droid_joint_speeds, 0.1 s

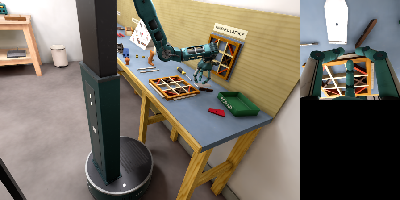R joints 33 24 79 39 -89 113, 504 -186 921, 1 2 -100, -78 -63 -2, 31, tips 0 -24 152, 20 12 153, -20 12 153. Torso joints 786. Base. Camera -420 -732 1393, 56 62 -55, 78 -62 10

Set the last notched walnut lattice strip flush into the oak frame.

[0.15, 0.35, -0.68, 0.01, 0.13, -0.45, 0.79, 0.000, 0.000, 0.000, 0.000, 0.000, 0.000, 0.000, 0.000, 0.000, 0.000, 0.000, 0.000, 0.00]
